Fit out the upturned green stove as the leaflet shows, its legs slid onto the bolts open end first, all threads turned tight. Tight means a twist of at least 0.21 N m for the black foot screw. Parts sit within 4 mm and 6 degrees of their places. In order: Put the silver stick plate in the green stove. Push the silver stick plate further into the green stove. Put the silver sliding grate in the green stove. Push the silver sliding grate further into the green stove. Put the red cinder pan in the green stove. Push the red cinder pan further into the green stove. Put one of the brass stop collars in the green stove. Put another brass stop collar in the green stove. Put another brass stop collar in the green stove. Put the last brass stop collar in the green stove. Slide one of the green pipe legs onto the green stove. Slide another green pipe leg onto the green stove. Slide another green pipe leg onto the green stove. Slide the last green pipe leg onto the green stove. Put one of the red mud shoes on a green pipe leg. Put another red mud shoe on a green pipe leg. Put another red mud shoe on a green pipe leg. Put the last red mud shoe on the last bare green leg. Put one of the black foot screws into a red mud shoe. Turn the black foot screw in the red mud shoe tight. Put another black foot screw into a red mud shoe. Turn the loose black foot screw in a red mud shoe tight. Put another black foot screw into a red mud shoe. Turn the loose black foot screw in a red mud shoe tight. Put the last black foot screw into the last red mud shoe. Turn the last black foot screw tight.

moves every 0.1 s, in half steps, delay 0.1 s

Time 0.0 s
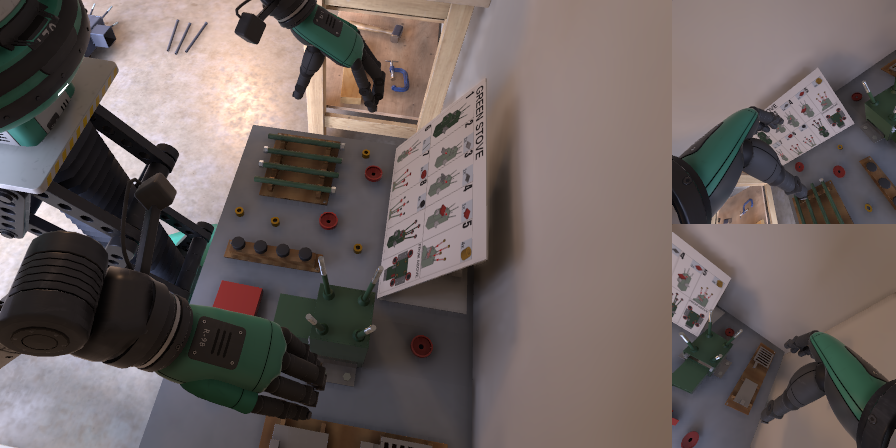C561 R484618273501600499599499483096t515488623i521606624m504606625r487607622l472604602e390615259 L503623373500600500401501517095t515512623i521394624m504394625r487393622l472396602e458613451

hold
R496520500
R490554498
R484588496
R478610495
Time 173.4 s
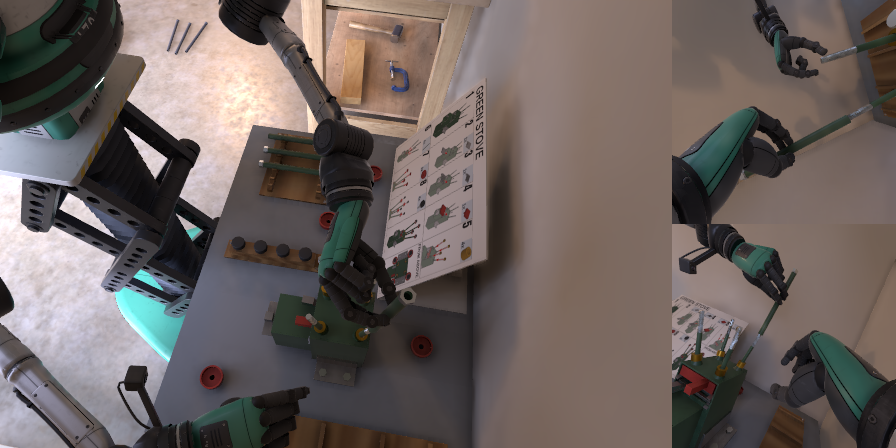C561 R489666271566564539568427503020t515523624i515571625m507543574r490540566l479539560e375646299 L519632291566533433572496569008t515466624i523442625m506442626r490457556l478459551e470613415

L500518494508502506500e506480488
L498534498506502504500e504488494
L496550506e500502502
L494556510e496510506
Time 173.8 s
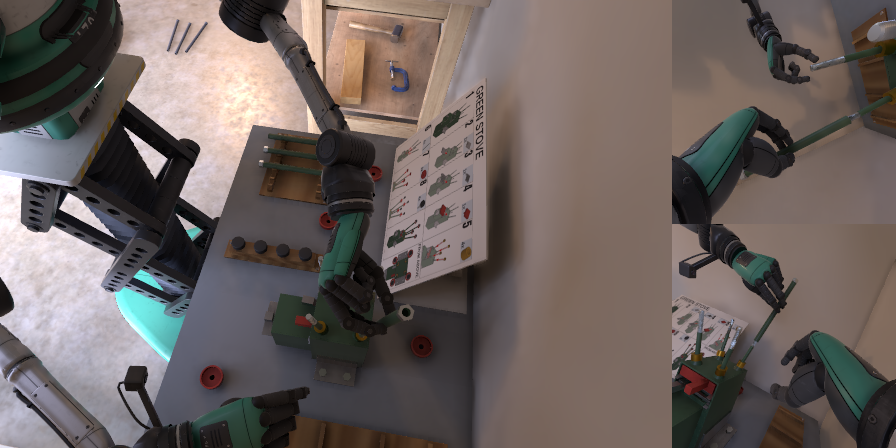C561 R489666271566564539568427503020t515523624i515571625m507543574r490540566l479539560e375646299 L518640291565538434573495568008t515466624i523442625m506442626r490457556l478459551e470611414

L492556510t501486496i499505498m499506498e492516504
L492550510e492518502
L494538506e494512502
L496524504e496506500
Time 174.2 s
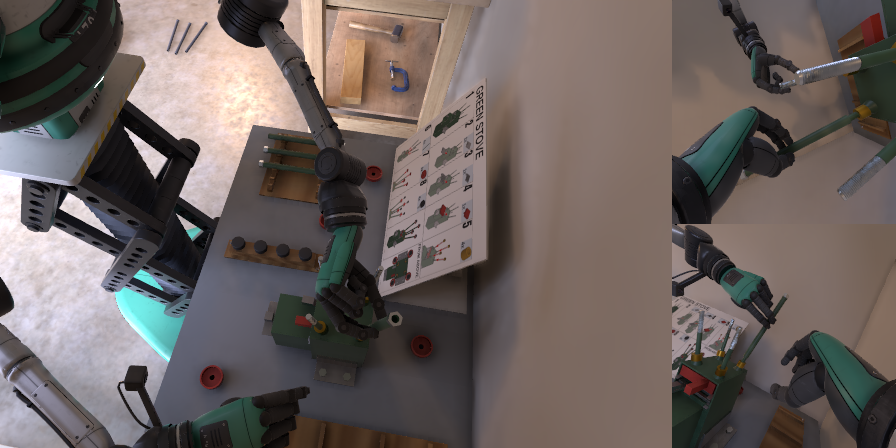C561 R489666271566564539568427503020t515523624i515571625m507543574r490540566l479539560e375646299 L517651293565538434573495569009t515466624i523442625m506442626r490457556l478459551e469614415

L496516502e498502500
hold
hold
hold
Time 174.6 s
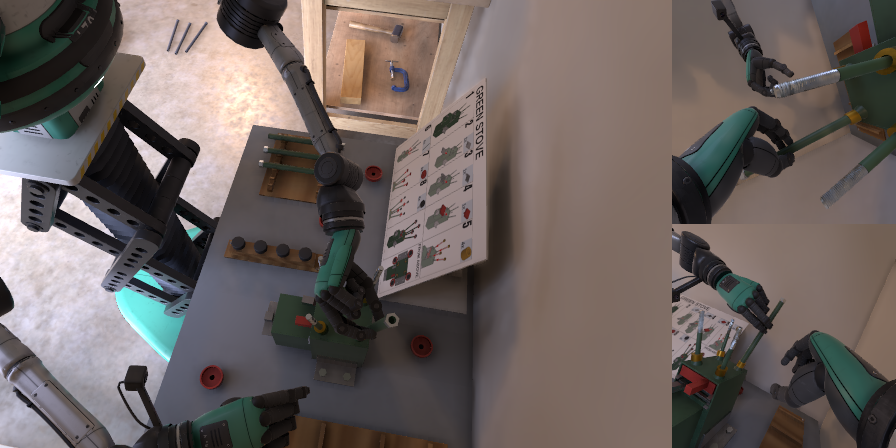C561 R489666271566564539568427503020t515523624i515571625m507543574r490540566l479539560e375646299 L517653293565538434573495568010t515467625i523442625m506442626r490457556l478459551e469614415

Lt501493498i500503499m500504498
Lt499500500i500501500m500501500
Lt500501500i500499500m500499500
L500500500t500501500i500498500m500498500
Lt500501500i500497500m500497500
Lt500502500i500497500m500497500
Lt500508499i500492500m500491499r500501504l500500502
Ll500501503
Lt501504500r500502507l501502506
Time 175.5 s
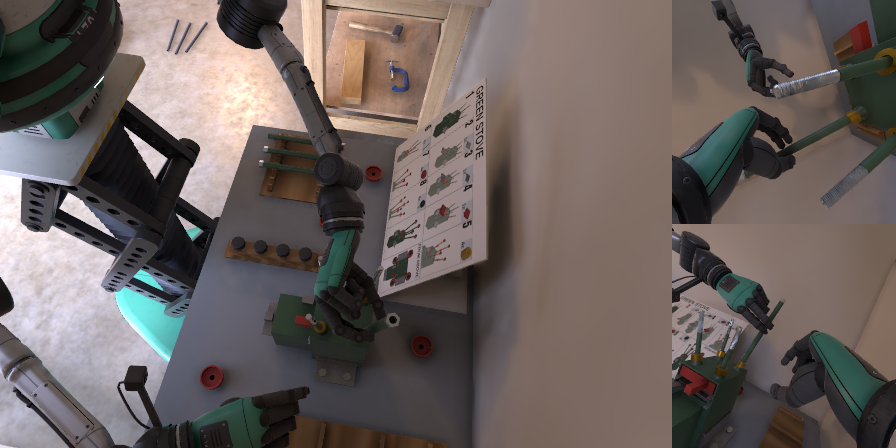C561 R489666271566564539568427503020t515523624i515571625m507543574r490540566l479539560e375646299 L517653293565538434573495568022t514473624i523435625m506435626r490458557l478459552e469614415

Lr500501504l500501503
hold
Lr500500502l500500502
Lm500501500
Lr500500502
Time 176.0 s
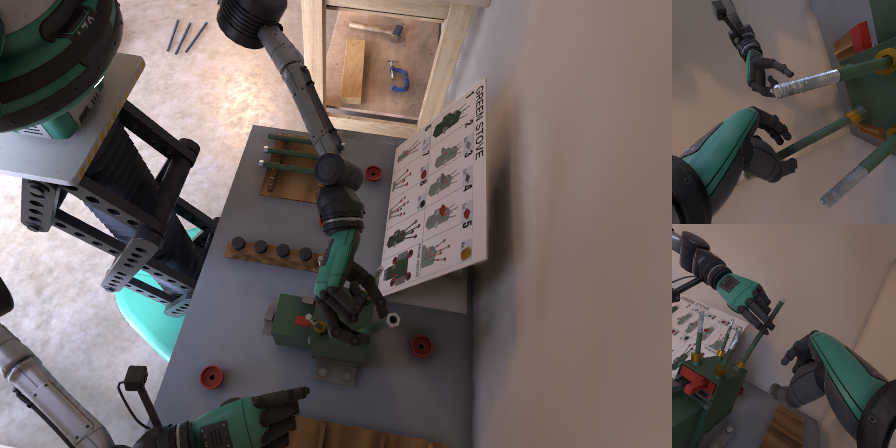C561 R489666271566564539568427503020t515523624i515571625m507543574r490540566l479539560e375646299 L517653293565538434573495568028t515475625i523432625m506431625r490459563l478460557e469614415

Lr500500502l500500502
L496496506
L486490514
L477478525l501501501
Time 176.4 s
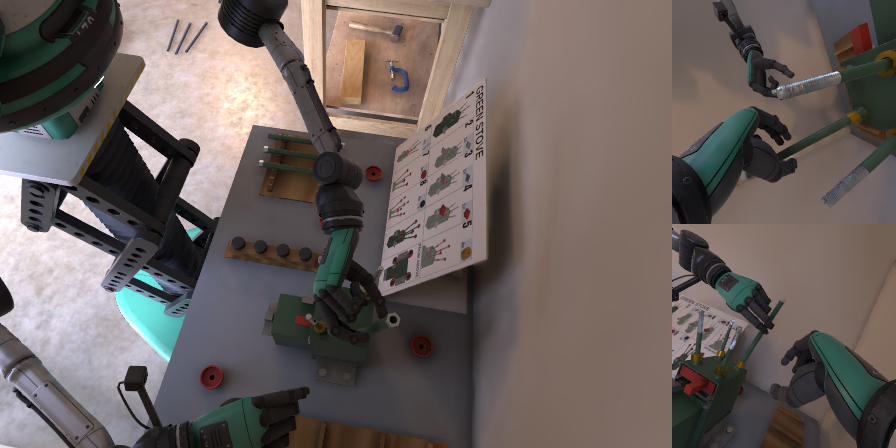C561 R489666271566564539568427503020t515523624i515571625m507543574r490540566l479539560e375646299 L516652295565538434573495569028t515475625i523432625m506432625r490459565l478460559e470614417

L469464531
L471448529500500500500
L480430517e537406529
L490424506e528406513
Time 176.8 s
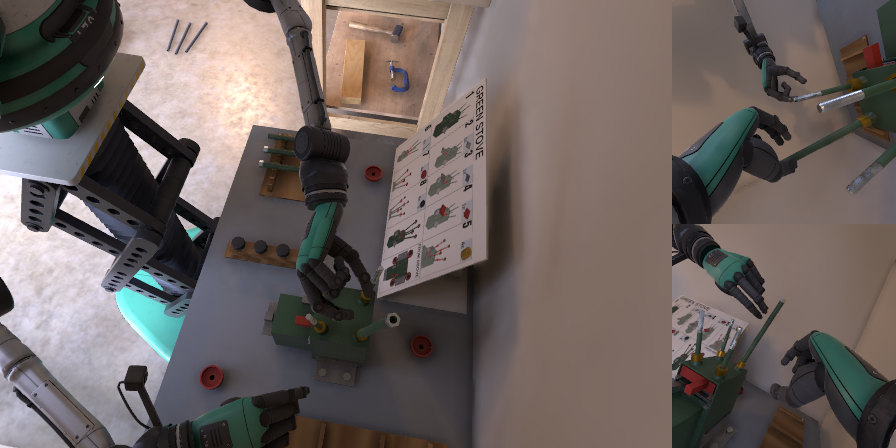C561 R489666271566564539568427503020t515523624i515571625m507543574r490540566l479539560e375646299 L510641301565538434572495569028t515475625i523432625m506432625r490459566l479461560e478599427

L498432502e516424506
L498452500
L500476500
L500496500
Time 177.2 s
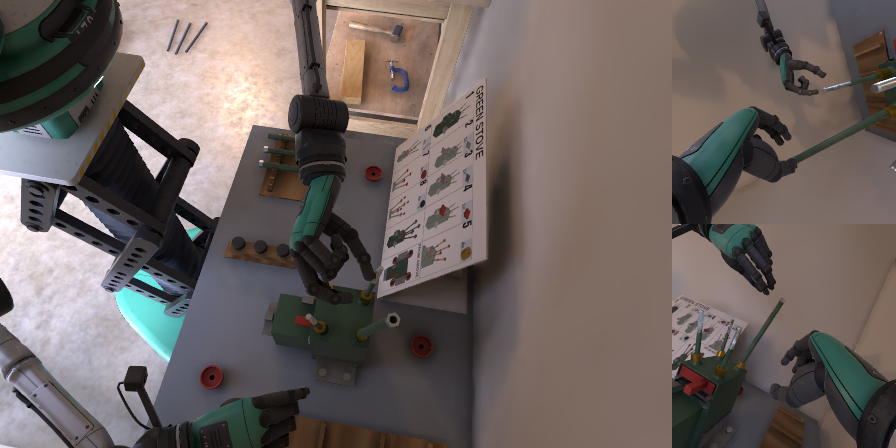C561 R489666271566564539568427503020t515523624i515571625m507543574r490540566l479539560e375646299 L510631301565538434572495569028t515475625i523432625m506432625r490459566l479461560e480587427

hold
hold
hold
L498500500500500502500
L496500500500500504500
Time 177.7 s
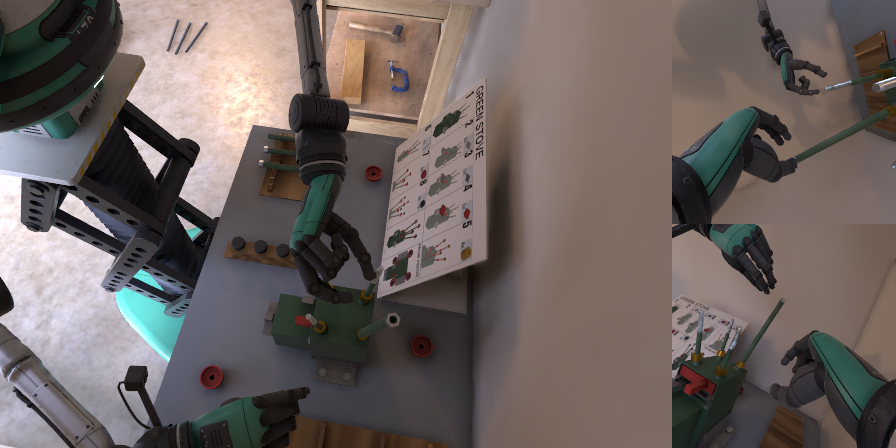C561 R489666271566564539568427503020t515523624i515571625m507543574r490540566l479539560e375646299 L509631301565538434573495569028t515475625i523432625m506432625r490459566l479461560e480588427

L494500502500502508500e498526506
L494500502498502512500e494542510
L498504508498500514500e492548512
L504504514500500516500e488550514
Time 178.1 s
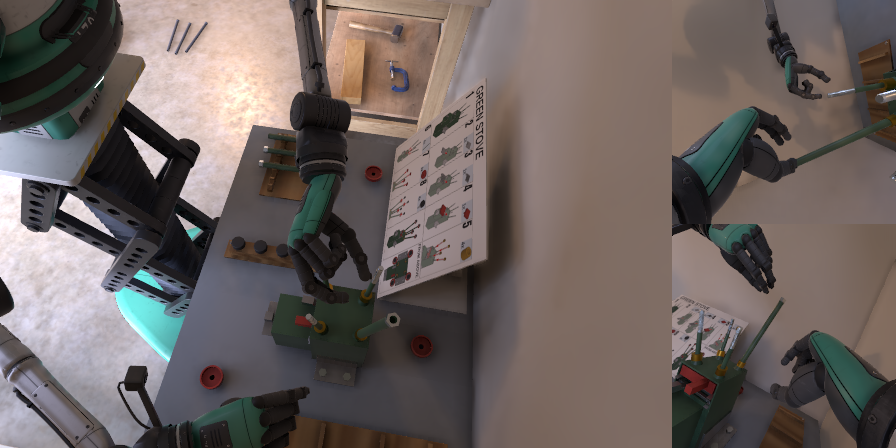C561 R489666271566564539568427503020t515523624i515571625m507543574r490540566l479539560e375646299 L508631301561543433573502568028t515475625i523432625m506432625r490459566l479461560e479595429

L509510522501498518500e484560516
L517514532501496520500e481564519
L525524545503496524500e475570523
L532534561505494526500e469572525
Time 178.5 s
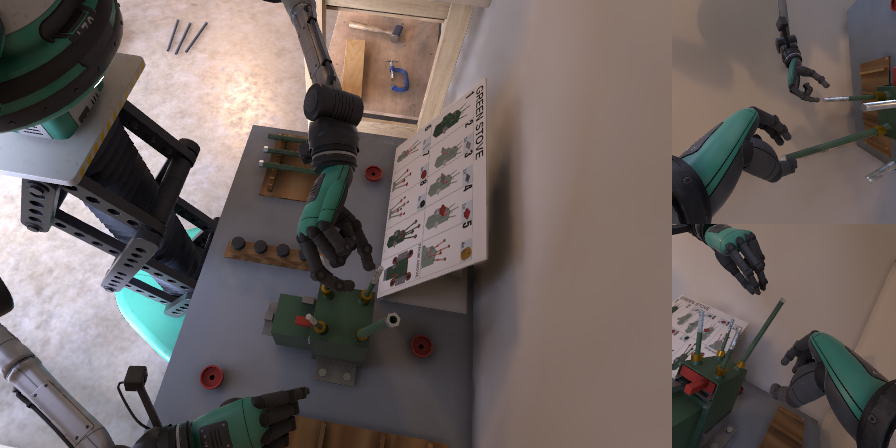C561 R489666271566564539568427503020t515523624i515571625m507543574r490540566l479539560e375646299 L511635308555553435571512570028t515475625i523432625m506432625r490459566l479461560e475609433

L538550579509490526500e461572529
L541564599511488528500e453572531
L539580617513486532500e447570536
L534596633515484534500e443568538
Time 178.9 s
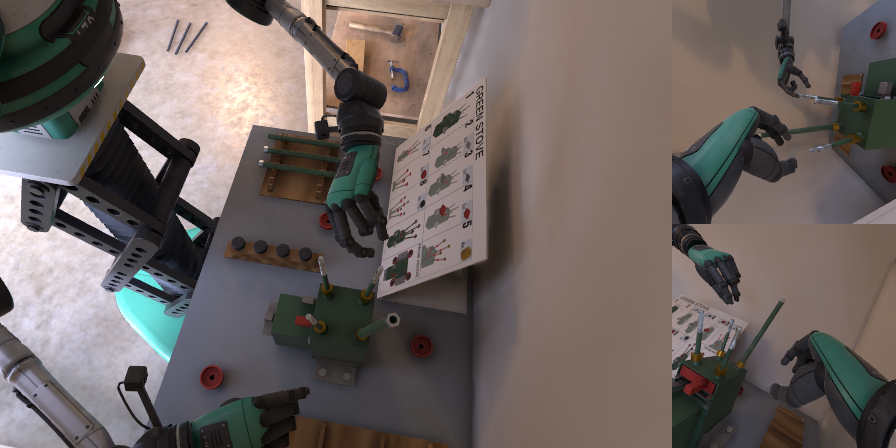C561 R489666271566564539568427503020t515523624i515571625m507543574r490540566l479539560e375646299 L520651333545571445559522578028t515475625i523432625m506432625r490459566l479461560e465624440

L522610649519484533500e437562538
L509618664521482535500e433556540
L489620670523482537500e431548540
L471620677523484539500e431542540
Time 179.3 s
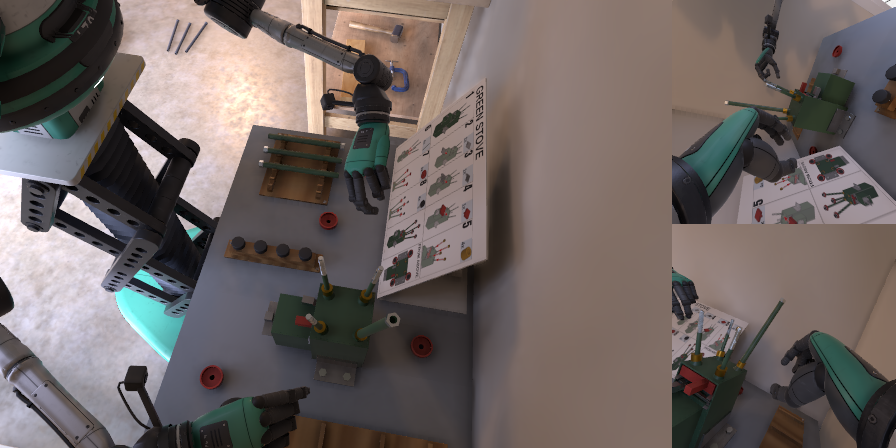C561 R489666271566564539568427503020t515523624i515571625m507543574r490540566l479539560e375646299 L520678370529588462542523588027t515475625i523432625m506432625r490459566l479461560e450637449

L455610675523486539500e431534538
L441600670523486537500e433526536
L431586660523486535500e437518534
L426570646521488533500e445512530
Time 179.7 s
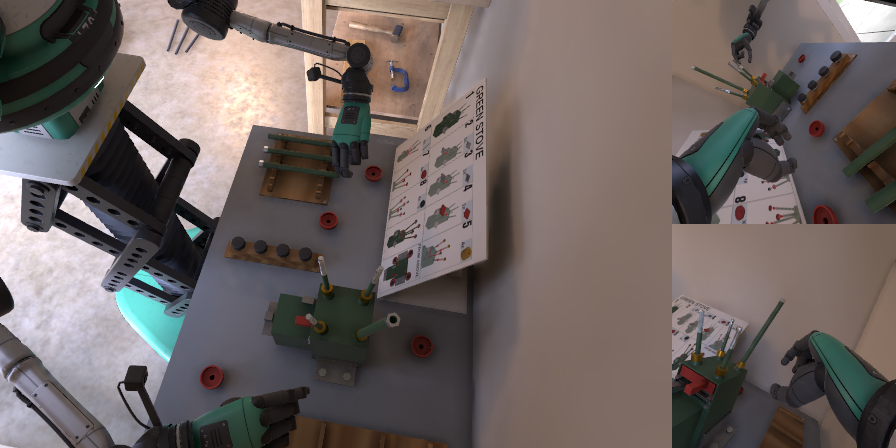C561 R489666271566564538568427503020t515523624i515571625m507543574r490540566l479539560e375646299 L508697403509597477528520594027t515475625i523432625m506432625r490459566l479461560e435643457

L428556628519492531500e453508525
L433542606515492528500e461506521
L444530584513494522500e469504519
L458520559510496516500e478502513
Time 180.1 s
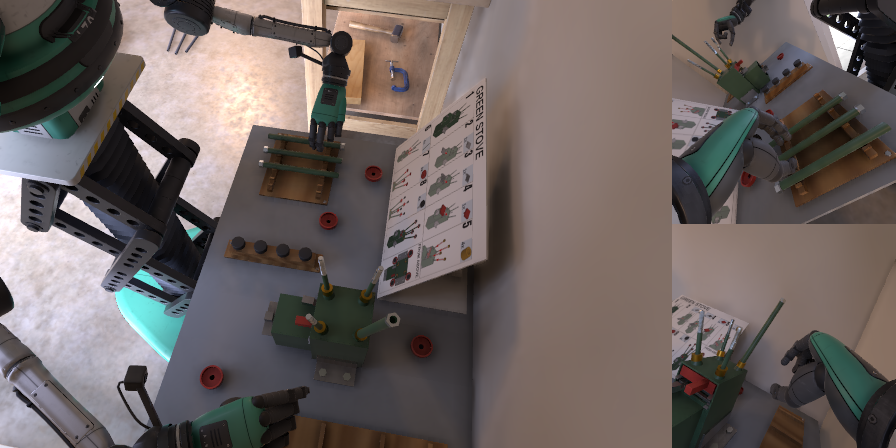C561 R489666271566564539568427503020t515523624i515571625m507543574r490540566l479539560e375646299 L493707427491599488519514597027t515475625i523432625m506432625r490459566l479461560e425645463

L475510537506498510500e486500506
L488502514
L498500502
hold
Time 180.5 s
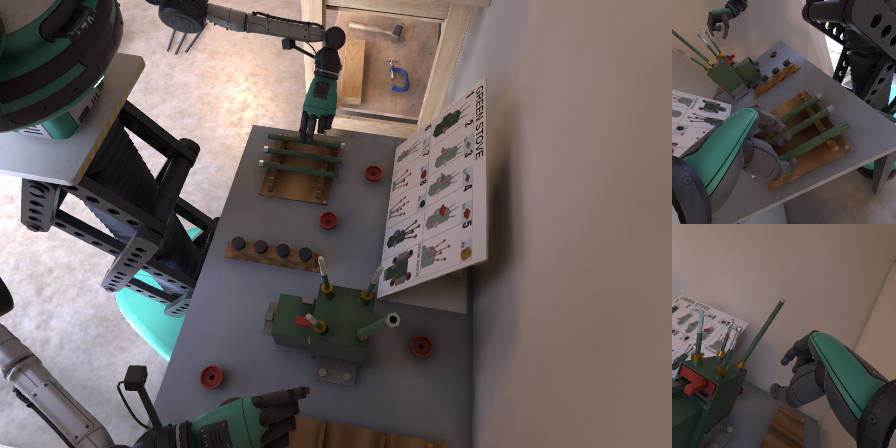C561 R489666271566564539568427503020t515523624i515571625m507543574r490540566l479539560e375646299 L489708433486599490517512598027t515475625i523432625m506432625r490459566l479461560e423645464

hold
L500502498
L502514496
L502526494
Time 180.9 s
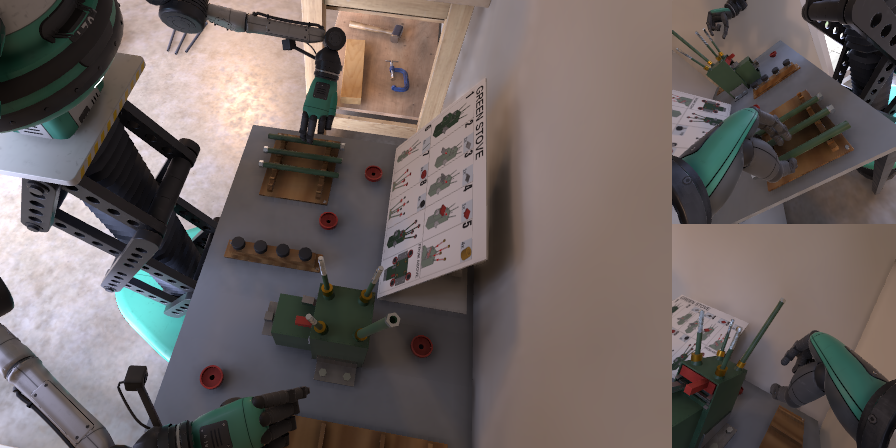C561 R489666271566564539568427503020t515523624i515571625m507543574r490540566l479539560e375646299 L489710432486599490517512598027t515475625i523432625m506432625r490459566l479461560e424645463

L500530494
L498528496
L498518498
L498506500
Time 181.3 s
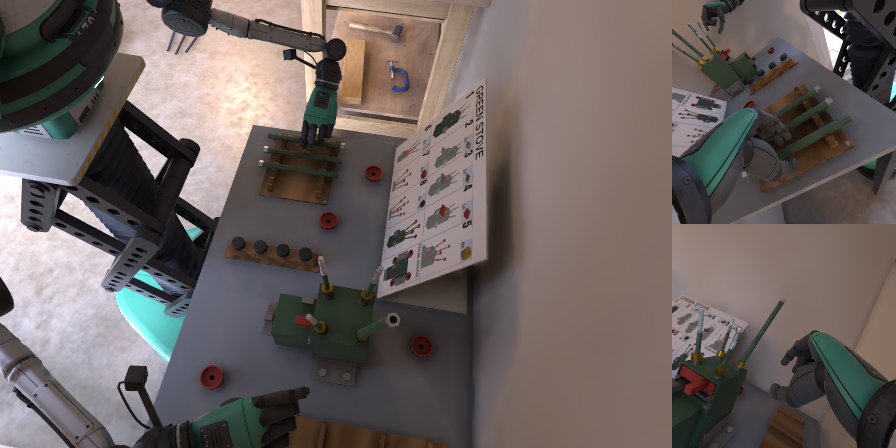C561 R489666271566564539568427503020t515523624i515571625m507543574r490540566l479539560e375646299 L489716431486599490517512598027t515475625i523432625m506432625r490459566l479461560e426645461

hold
hold
Lt500496500i500502500m500503500
L500498500500500502500t500494500i500505500m500505500
Lt500494500m500505500
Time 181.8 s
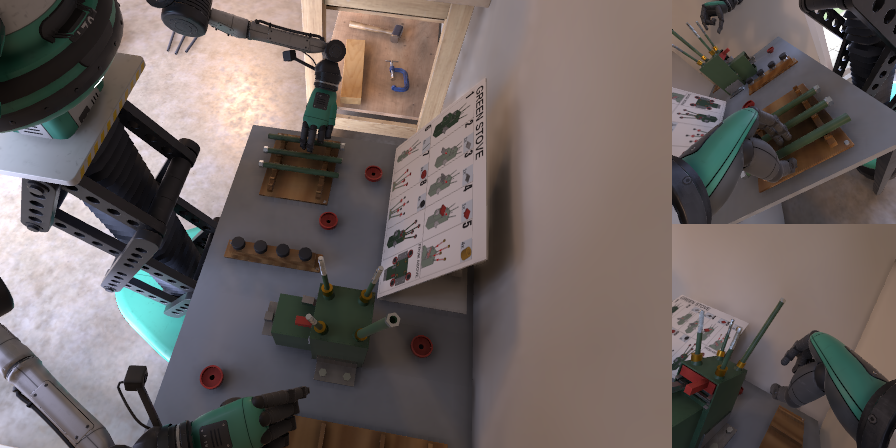C561 R489666271566564539568427503020t515523624i515571625m507543574r490540566l479539560e375646299 L489716431486599490517512598022t515472625i523434625m506435625r490459566l479461560e426645461

Lt500495500i500505500m500505500
L500500500t500495500i500505500m500505500
Lt500495500i500505500m500505500
Lt500495500i500505500m500505500
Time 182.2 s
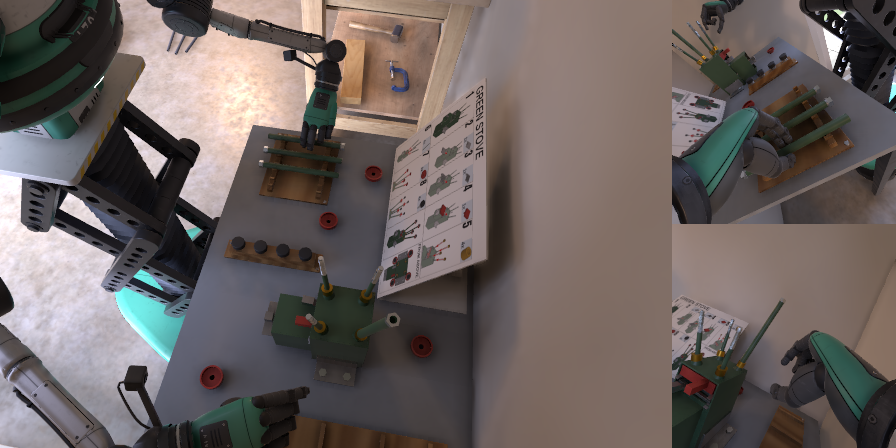C561 R489666271566564539568427503020t515523624i515571625m507543574r490540566l479539560e375646299 L489716431486598490517512598012t515467625i523439625m506440626r490459566l479461560e426645461

Lt500498499i500501499m500501499
Lt500493498i500503499m500503498l500500499
Lt501487496i499505498m500505497r500500497l500500497
Lt501485495i499506498m500507497l501500497
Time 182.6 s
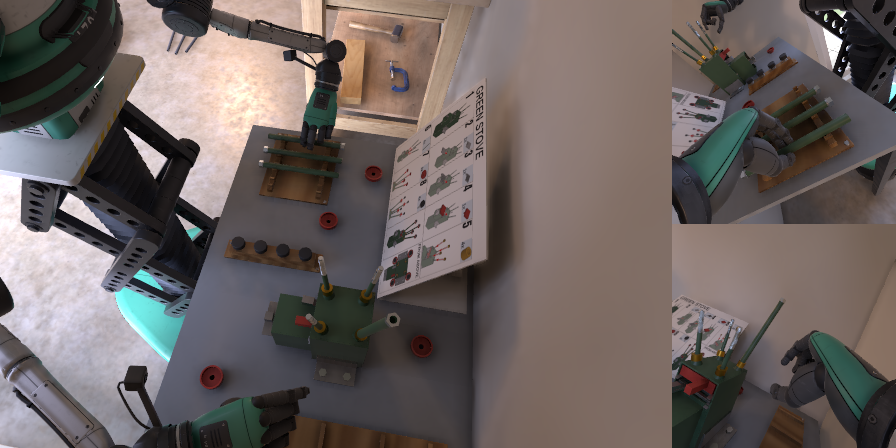C561 R489666271566564539568427503020t515523624i515571625m507543574r490540566l479539560e375646299 L489716431486598490517512598009t515465625i524441625m506441625r490459564l479461558e426645461

Li499506498r500500497
Lt501485495i499507498m500508497r500500497l501499497
Lt501486495
Lr500500497l500500498
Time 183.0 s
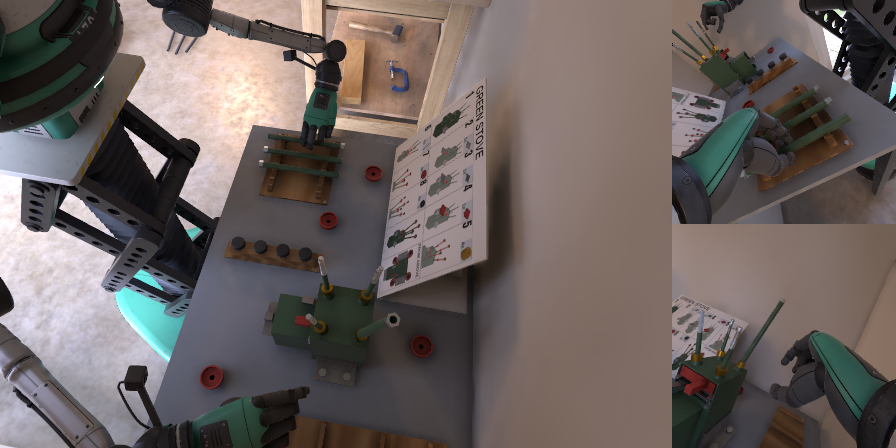C561 R489666271566564539568427503020t515523624i515571625m507543574r490540566l479539560e375646299 L489716431486598490517512598009t515465625i524441625m507441625r490459561l479460555e426645461

L500496500m499507497r500500497l500500498
L500482500
L500464500
L500448500r499499498l500499498
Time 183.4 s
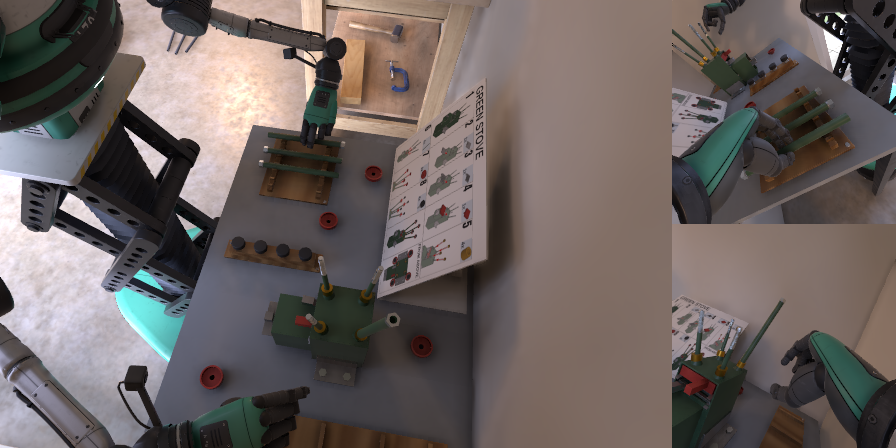C561 R489666271566564539568427503020t515523624i515571625m507543574r490540566l479539560e375646299 L489710431486598490517512598009t515465624i524441625m506441625r491460558l479460553e425645462

L502438498500500498500
L506428484500500494500
L511422466498500488500r500499499l500499499
L518424439493498478500
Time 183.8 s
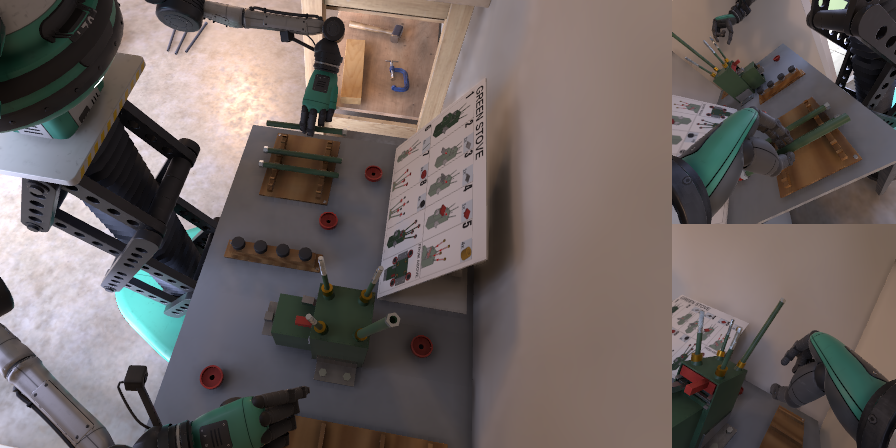C561 R489666271566564539568427503020t515523624i515571625m507543574r490540566l479539560e375646299 L491696428491599490518512598008t515465624i524441626m506441625r490459557l478459551e421645465

L524430415491498470500
L527434405491498466500
L529434405491498466500e493516462
L529434405489498466500
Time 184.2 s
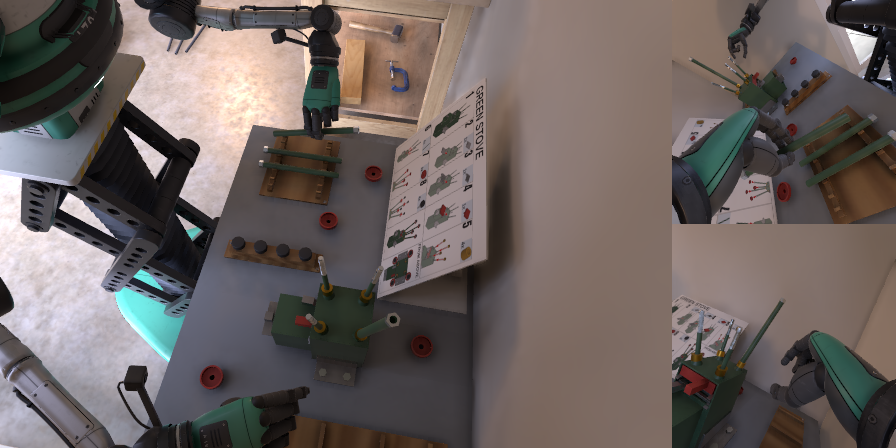C561 R489666271566564539568427503020t515523624i515571625m507543574r490540566l479539560e375646299 L497681408515598484519513597008t515465624i524441626m506441625r490458556l478459551e418648459

L529434405489498464500
L529434405491498464500
L527434405491498464500
L529434405489496464500
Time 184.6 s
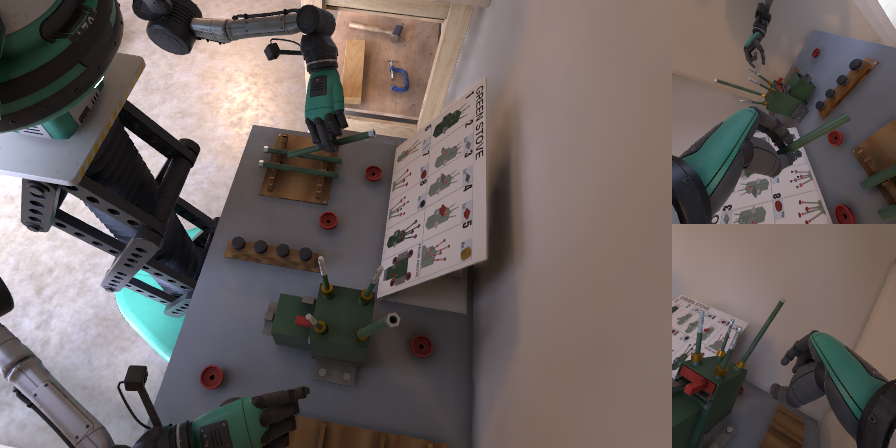C561 R489666271566564538568427503020t515523624i515571625m507543574r490540566l479539560e375646299 L504667387540589478522515597008t515465624i524441626m506441625r490458556l478459551e420650451

L529434405489496464500e521500473
L529434403491498464500e532496483
L529436405491498464500e538494483
L529436405489498464500e546490485
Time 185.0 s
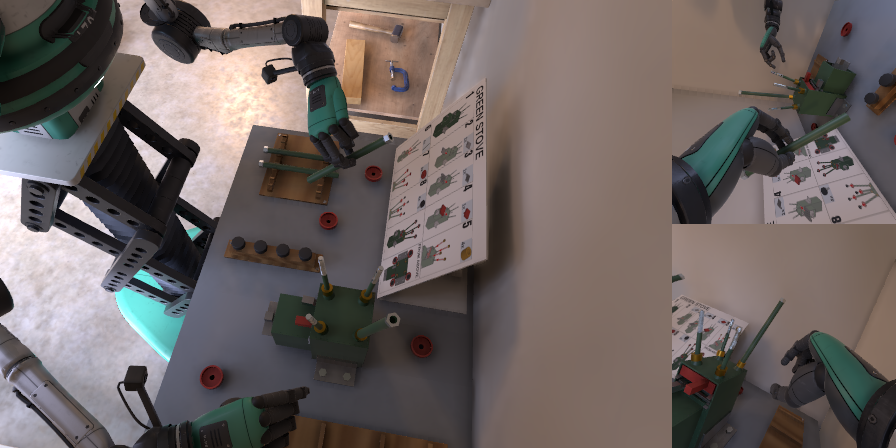C561 R489666271566564538568427503020t515523624i515571625m507543574r490540566l479539560e375646299 L511652366562574473523516596008t515465624i524441626m506441625r490458556l478459551e426649445

L531436403489498464500e554484488
L531436403491498464500e560480482
L531438405491498464500e559478474
L531438405489498464500e563472474
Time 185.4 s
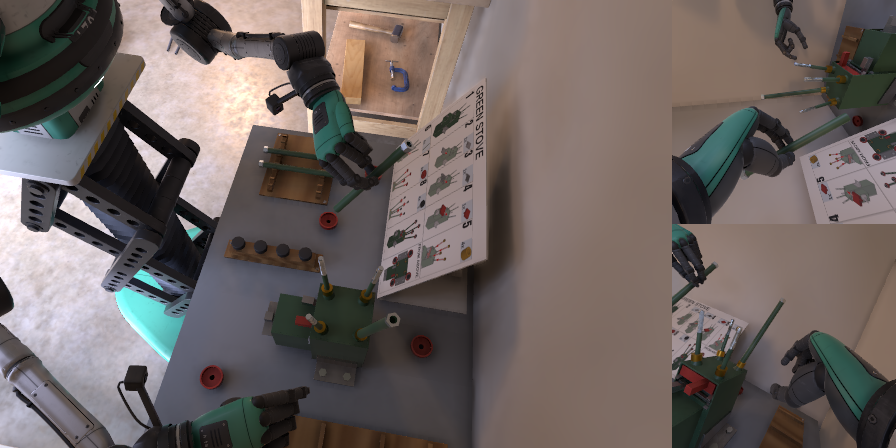C561 R489666271566564538568427503020t515523624i515571625m507543574r490540566l479539560e375646299 L519637344579553470526516595008t516465624i524441626m506441625r490458556l478459551e439645441

L531438405489498464500e569464474
L531442405491498464500e567458466
L527454411491498466500e545468449
L514486438493500478500e513490458
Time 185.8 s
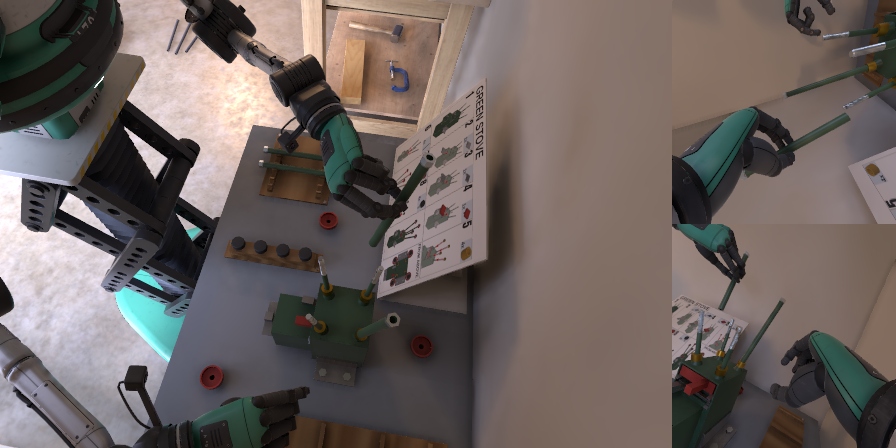C561 R489666271566564538568427503020t515523624i515571625m507543574r490540566l479539560e375646299 L526624324590529468528516595008t516465624i524441626m506441625r490458556l478459551e451638432

L501518470498500490500
L500522492500500496500
hold
hold
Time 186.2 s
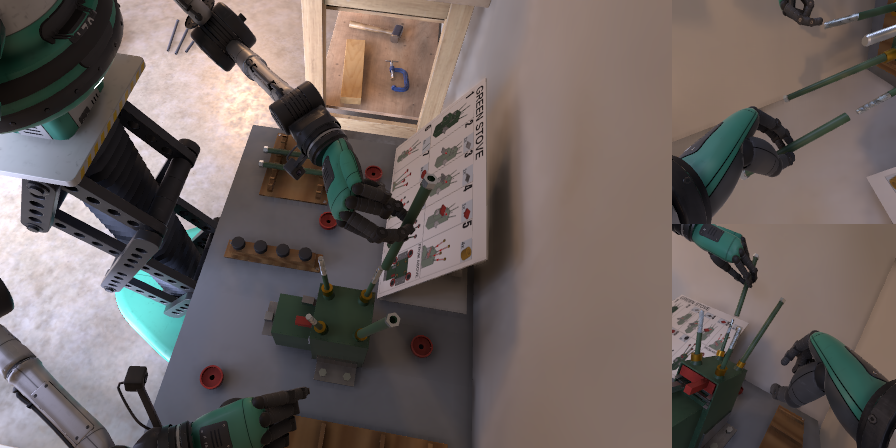C561 R489666271566564539568427503020t515523624i515571625m507543574r490540566l479539560e375646299 L526626320592524468529516594008t516465624i524441626m506441625r490458556l478459551e450639429

hold
L498504502
L494508504
L494508504
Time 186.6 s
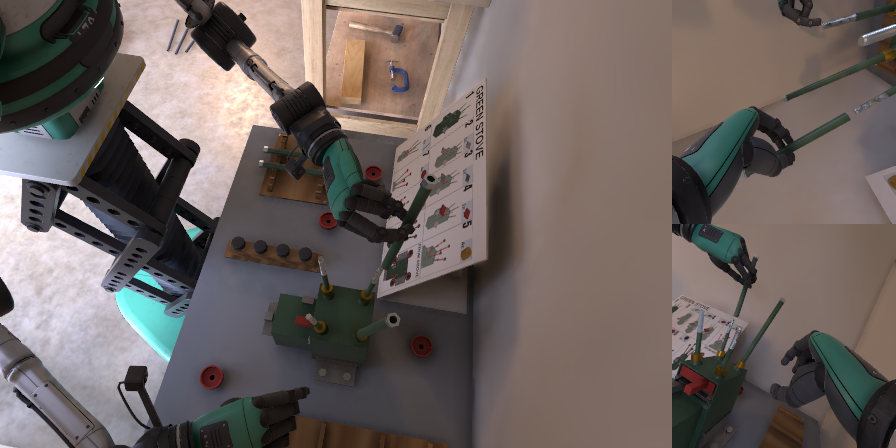C561 R489666271566564539568427503020t515523624i515571625m507543574r490540566l479539560e375646299 L525627320592524468529516594008t516465624i524441626m506441625r490458556l478459551e450639429

L494506504
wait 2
L500500500
hold
Lt502486496i499508497r500499499
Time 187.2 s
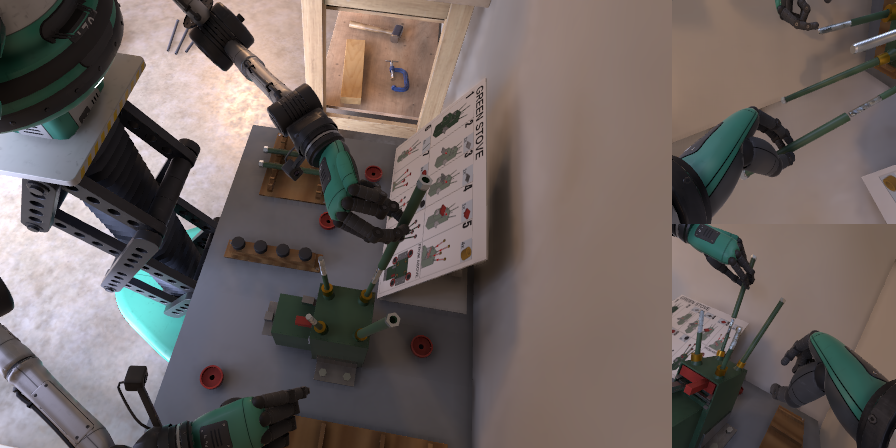C561 R489666271566564539568427503020t515523624i515571625m507543574r490540566l479539560e375646299 L525628320592524468529516594008t516465624i524441626m506441625r490458556l478459551e449640430

L500502500
L500504500
L498506498
L498506498
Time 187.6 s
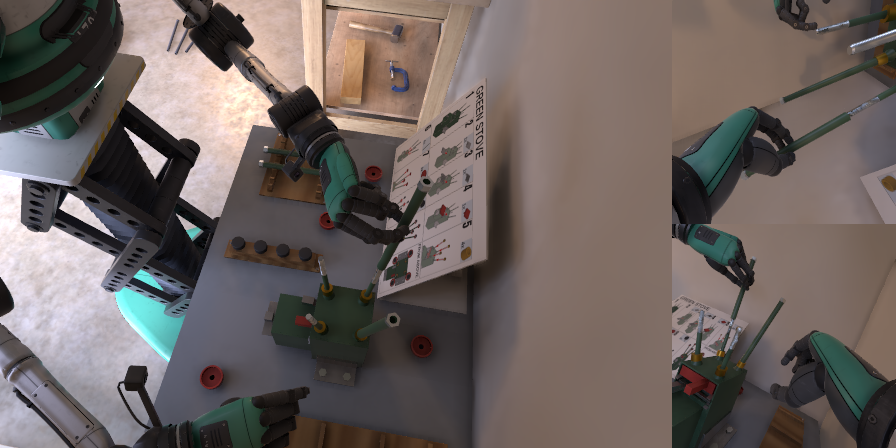C561 R489666271566564539568427503020t515523624i515571625m507543574r490540566l479539560e375646299 L525629320592524468529516594008t516465625i524441625m506441625r490457556l478459551e449640430

L498506500
L498506500
L498506500
L498504500
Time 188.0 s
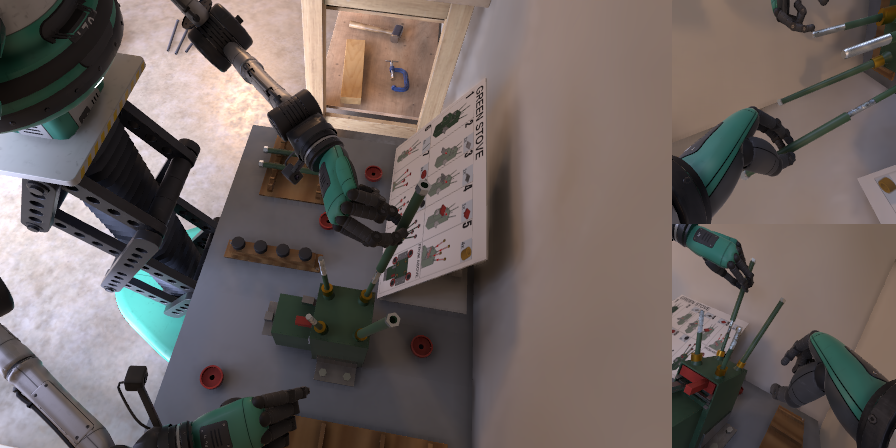C561 R489666271566564539568427503020t515523624i515571625m507543574r490540566l479539560e375646299 L524631320592524468529516594008t516465625i524441625m506441625r490457556l478459551e448640430

hold
hold
hold
L498506498
L498514496502500500500
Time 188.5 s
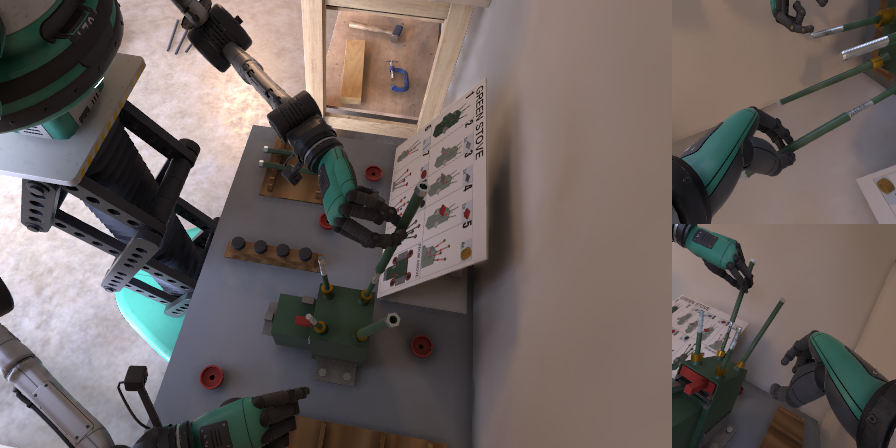C561 R489666271566564539568427503020t515523624i515571625m507543574r490540566l479539560e375646299 L524632320592524468529516594008t516465625i524441625m506441625r490457556l478459551e448640430

L496528492504500502500
L494542492
L490556492
L488564492
